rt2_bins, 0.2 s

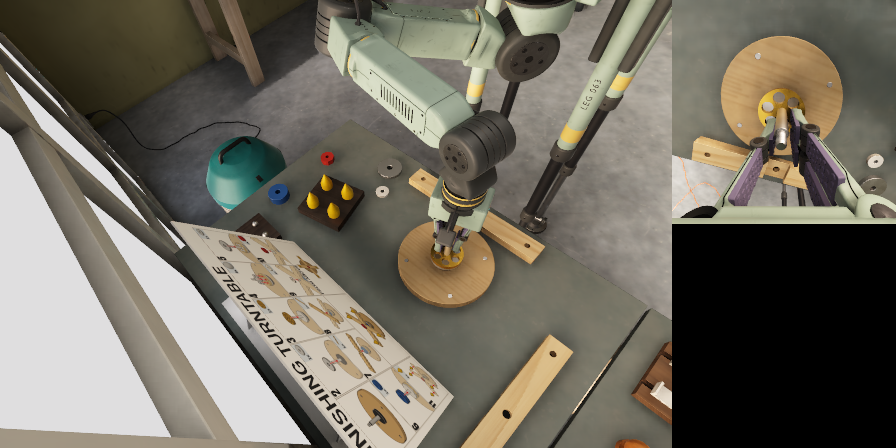R 599 139 64, 0 -1 -100, 34 -94 1, 16. Base. Camera 914 292 661, -27 -47 -84, -73 67 -14

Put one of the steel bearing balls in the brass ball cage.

0 128 128 128 128 128 128 197 128 128 128
